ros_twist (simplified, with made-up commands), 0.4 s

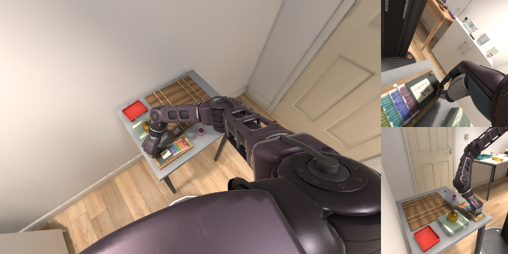R 400 24 825, -1 0 -100, -61 79 0, 6, tips 12 26 104, 13 52 105, 5 37 60, -8 33 53, -18 33 48. Base. Head -22 61. Camera 113 -25 1507, 46 -18 -87, -37 -93 0

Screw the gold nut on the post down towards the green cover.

twist: {linear: {x: -0.001, y: -0.005, z: -0.004}, angular: {x: -0.04, y: 0.00, z: -1.64}}
gripper: {position: 0.000}
thumb: {thumb_x: 0.001, thumb_y: -0.002, thumb_z: 0.002}
index: {index_x: 0.001, index_y: 0.002, index_z: 0.002}
middle: {middle_x: 0.000, middle_y: 0.000, middle_z: -0.003}
ring: {ring_x: 0.000, ring_y: 0.002, ring_z: -0.003}
little: {little_x: -0.001, little_y: 0.003, little_z: -0.007}
cmd_vel: {linear: {x: 0.000, y: 0.000}, angular: {z: 0.000}}
head: {pan: 0.00, tilt: 0.00}
